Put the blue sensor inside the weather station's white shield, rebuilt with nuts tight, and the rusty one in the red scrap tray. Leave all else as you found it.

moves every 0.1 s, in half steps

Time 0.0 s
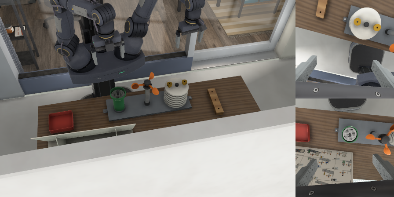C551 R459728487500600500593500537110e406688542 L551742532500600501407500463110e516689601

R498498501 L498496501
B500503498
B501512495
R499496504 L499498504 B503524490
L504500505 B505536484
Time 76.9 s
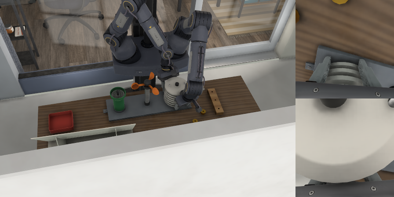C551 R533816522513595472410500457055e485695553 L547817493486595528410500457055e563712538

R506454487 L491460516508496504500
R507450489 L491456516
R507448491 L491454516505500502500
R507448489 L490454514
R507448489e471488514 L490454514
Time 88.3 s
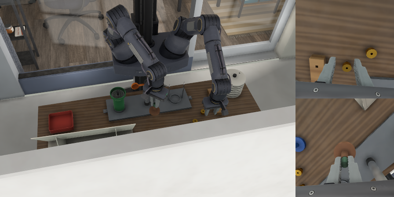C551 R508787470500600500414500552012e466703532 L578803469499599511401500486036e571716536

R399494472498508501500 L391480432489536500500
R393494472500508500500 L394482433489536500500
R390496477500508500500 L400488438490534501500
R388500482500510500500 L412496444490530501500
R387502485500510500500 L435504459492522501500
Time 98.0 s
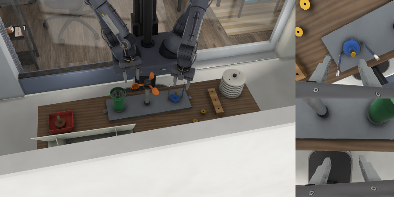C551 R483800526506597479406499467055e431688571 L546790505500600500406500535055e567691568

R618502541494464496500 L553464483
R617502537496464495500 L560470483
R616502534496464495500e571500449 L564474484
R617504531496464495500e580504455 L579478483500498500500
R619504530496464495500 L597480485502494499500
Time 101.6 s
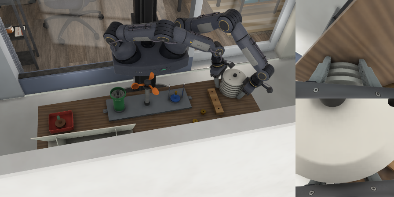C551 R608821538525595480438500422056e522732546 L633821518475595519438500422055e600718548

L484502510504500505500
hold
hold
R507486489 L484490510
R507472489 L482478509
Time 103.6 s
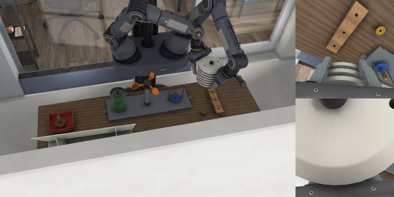C551 R570788530518595475419500441056e489701546 L589788504482595525419500441055e578699558

R438474475494514496500 L408480492506514504500
R435476472496514495500 L406482491506514504500e464498487
R435478472494512496500 L408484492506512504500e463500485
R435480472495512498500 L408486492506512504500
R435482472495512498500 L407488495506512504500
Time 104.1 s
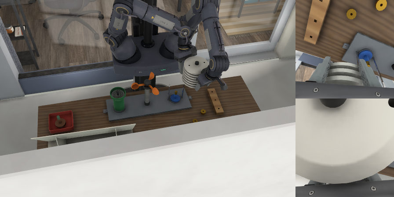C551 R554784527515595473413500450056e474694548 L570784499485595527413500450055e570698555

R435484472495510498500 L409490494506510504500
R432486471494508496500 L409492496506508504500
R437492471494506496500 L418496497
R444496473 L426500501505504502500
R462502477 L444506505
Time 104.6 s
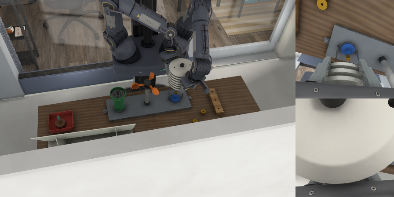C551 R535784522514595473411500455056e460691551 L549784493487595528411501455055e562700551

R479504482 L463510509506502504500
R493500486 L477506512
R502496487
hold
hold
R506494487 L489500517
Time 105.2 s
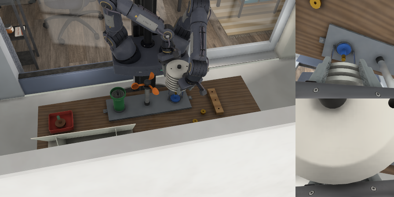C551 R533785521513595472410500455056e458690551 L547785493486595528410500455055e560701550

R507498489 L489504517505502502500
R507500489 L489506517
R504502488 L488506515
L488504515
R506494487494500496500
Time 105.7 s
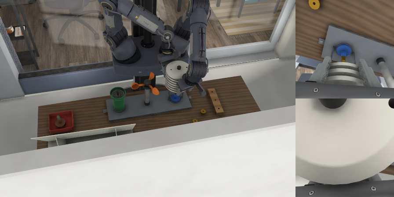C551 R533787522513595472410500456056e459691551 L547787493486595528410500456055e560701549

R507492489
hold
hold
R507496489 L489502517507500502500
R507500489496500495500 L489506517
R507504489 L489508517
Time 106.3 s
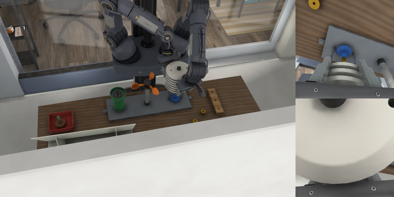C551 R533788522514595473410500456056e459691550 L547788493487595528410501456056e560701549

R506504487 L488508515
R506502487 L490508514
R507502489 L490508514
L489504517
hold
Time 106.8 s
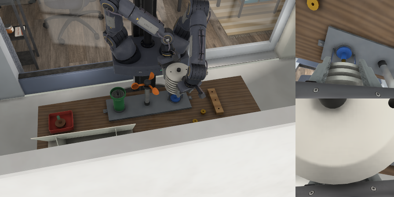C551 R533790522514595473410500456056e460691550 L547791493487595528410501456056e560702548

hold
hold
R506500487e508498506 L488506515
R506510487e513500502 L488514515
R507514489 L489520517
R507514489 L488520515
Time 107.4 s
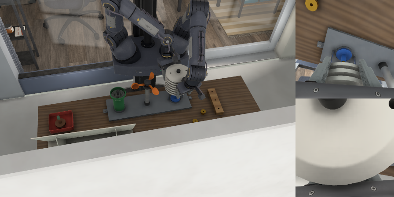C551 R533793522514595473410501456056e462691550 L547793493487595528410501456056e559703547

R507516489 L488522515
R507516489 L488520515
R507512489 L488518515
R507510489 L489516517
L489510517
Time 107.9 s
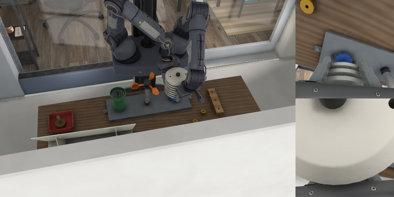C551 R533799522514595473410501456056e465692548 L547799493487595528410501456056e559704545

hold
hold
R506502487 L488508515
R506512487 L488520515
R507518489 L490524514
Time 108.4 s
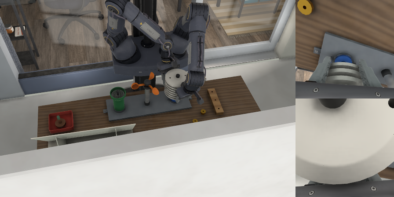C551 R532802522514595473410501456056e467693547 L547802493487595528410501456056e559705544

R507518489 L490524514
R505518490 L488524515
R505514490 L488520515
R507504489
R507496489 L490502514
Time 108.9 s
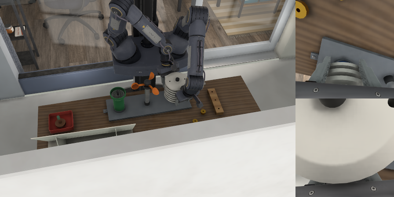C551 R533807522514595473410501456056e471694545 L547808493487595529410501456056e559708541

hold
hold
R507502489 L491508516507500502500
R507512491 L491520516
R507518489 L491526516
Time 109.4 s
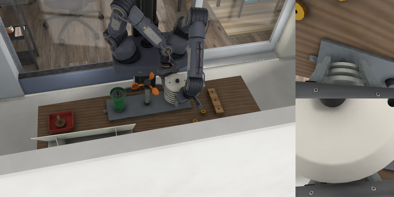C551 R533810522514595473410501456056e473695545 L547811493487595529410501456056e559709540

R507518489 L490524514
R507518489 L488524515
R507518489 L488524515
R507514489 L490520514
R507510489 L490514514
